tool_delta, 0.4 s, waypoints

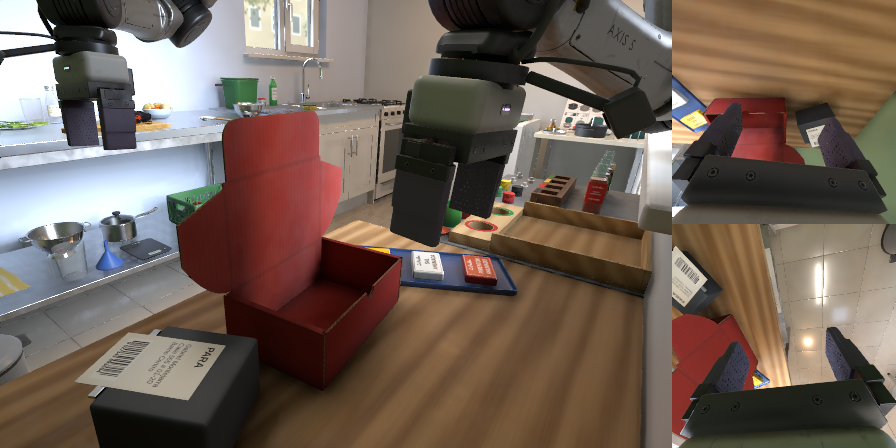R -317 89 536, 1 99 -10, -81 7 58, 94. L 97 105 313, -7 100 0, -65 -5 -76, 94. Camera 346, 1 36 93, 100 -3 0

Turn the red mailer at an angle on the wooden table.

R500500500 L491500518496506552500
